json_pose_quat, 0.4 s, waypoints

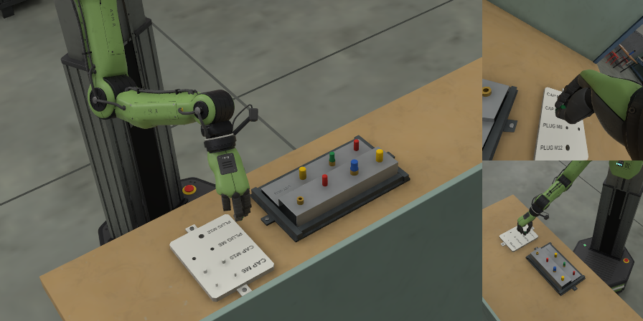R 547 -392 99, 0 0 -100, 70 -71 0, 1, tips 16 38 124, 24 53 125, 6 56 125, -11 43 56. Base. Camera 1246 -1347 1271, -44 61 -66, 85 52 -8
{"arm": {"position": [0.547, -0.392, 0.099], "rotation": [0.001, 0.926, 0.378, -0.001], "gripper": 0.001, "thumb": [0.016, 0.038, 0.124], "index": [0.024, 0.053, 0.125], "middle": [0.006, 0.056, 0.125], "ring": [-0.011, 0.043, 0.056]}, "base": [0.000, 0.000, 0.000]}

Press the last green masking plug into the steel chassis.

{"arm": {"position": [0.598, -0.318, 0.116], "rotation": [-0.001, 0.863, 0.506, 0.001], "gripper": 0.000, "thumb": [0.017, 0.053, 0.118], "index": [0.022, 0.045, 0.122], "middle": [0.005, 0.046, 0.121]}}
